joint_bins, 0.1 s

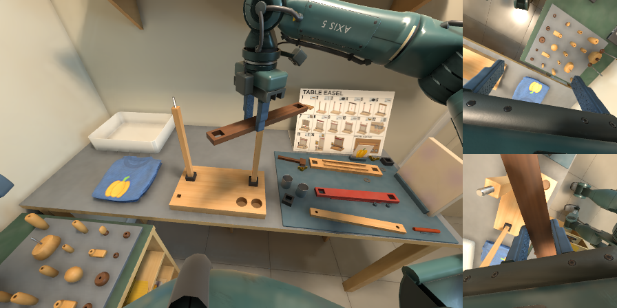R joints 110 33 -89 93 -73 100 129, 462 -129 360, 0 1 -100, -92 -38 0, 35. L joints 125 73 -84 124 -57 115 -121, 290 300 409, 0 0 -100, 0 100 0, 110. Torso joints 400. Base. Camera 112 -15 576, 74 -13 -66, -17 -99 0

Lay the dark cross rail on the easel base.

130 120 128 118 130 129 141 58 128 128 128 128 128 128 128 255 128 128 128 128
